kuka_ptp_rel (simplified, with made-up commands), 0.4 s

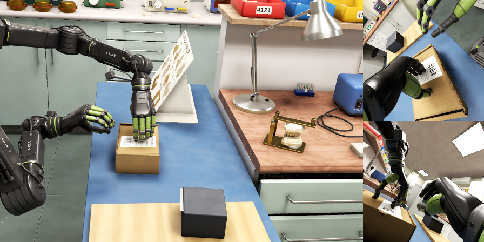R joints 26 16 -82 113 -77 -98 79, 425 -37 146, 89 -22 -40, 39 -10 91, 16, tips 15 31 125, 21 62 125, 4 62 125, -12 63 121, -28 64 109. L joints 78 21 -86 67 -73 64 121, 530 25 85, 2 5 -100, 12 99 6, 50, tips 15 -14 125, 21 -79 125, 4 -79 125, -12 -81 122, -27 -83 109. Torso joints 440. Base. Camera 240 -1293 778, 29 86 -43, 96 -28 8

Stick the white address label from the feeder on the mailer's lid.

R: PTP_REL {A1 -0.07, A2 -0.01, A3 -0.13, A4 0.16, A5 -0.22, A6 -0.13, A7 -0.13}
R: GRIP(16.3)
L: PTP_REL {A1 1.88, A2 1.60, A3 0.31, A4 3.44, A5 0.19, A6 0.91, A7 2.55}
L: GRIP(52.8)
L: SET_index({index_x 0.0, index_y -1.7, index_z 0.2})
L: SET_middle({middle_x 0.1, middle_y -1.2, middle_z 1.2})
